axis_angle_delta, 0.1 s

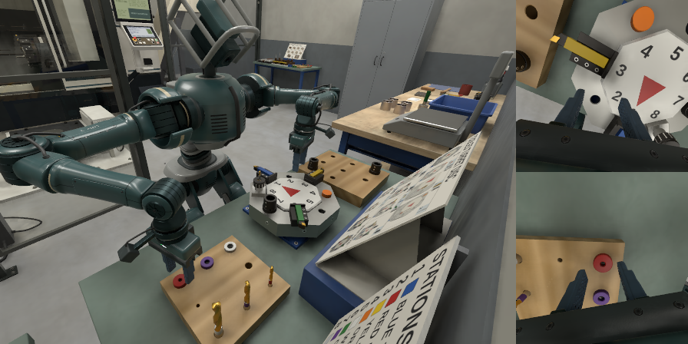R 351 -416 872, 0 0 -100, -99 -13 0, 47. L 367 92 946, 0 0 -100, 12 -99 0, 54. Base. Camera 687 -593 1350, -51 69 -51, 79 61 4

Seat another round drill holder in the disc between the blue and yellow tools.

right position: 0.0 0.0 0.0; rotation: -0.98 0.18 -0.03 0.1
left position: -0.5 6.4 -0.6; rotation: 0.71 0.70 -0.04 0.5
base: 0.0 0.0 0.0
